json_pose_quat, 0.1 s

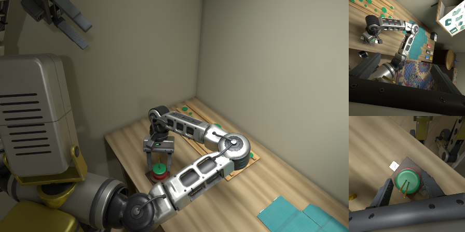R 293 -175 68, -36 -9 -93, -24 97 0, 63. L 226 -44 581, 1 -71 -70, -54 -60 59, 110. Base. Camera -181 -378 754, 73 22 -64, 29 -96 0
{"right": {"position": [0.293, -0.175, 0.068], "rotation": [0.188, 0.116, -0.975, 0.023], "gripper": 0.063}, "left": {"position": [0.226, -0.044, 0.581], "rotation": [0.368, 0.887, -0.257, 0.113], "gripper": 0.110}, "base": [0.000, 0.000, 0.000]}

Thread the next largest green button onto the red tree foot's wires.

{"right": {"position": [0.293, -0.175, 0.078]}}
